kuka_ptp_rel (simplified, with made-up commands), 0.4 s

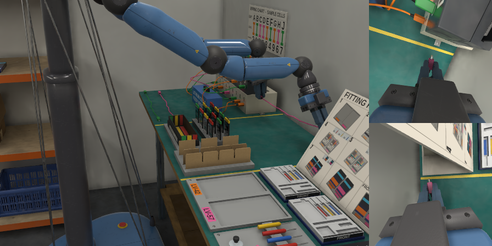R joints 9 49 41 -29 -75 83, 728 -430 112, 18 -51 -84, -98 -7 -17, 12. L joints -25 52 39 -16 -84 121, 698 -8 110, 23 19 -96, 97 7 24, 12. Torso joints 686. Base. Camera -121 -1540 622, 28 89 -35, 95 -30 -1

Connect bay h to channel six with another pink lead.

R: PTP_REL {A1 -0.04, A2 -0.21, A3 0.49, A4 0.03, A5 -0.26, A6 -0.11}
R: GRIP(0.0)
L: PTP_REL {A1 -0.01, A2 0.07, A3 -0.11, A4 -0.01, A5 0.04, A6 0.03}
L: GRIP(0.0)
SET_torso({t1 38.0})
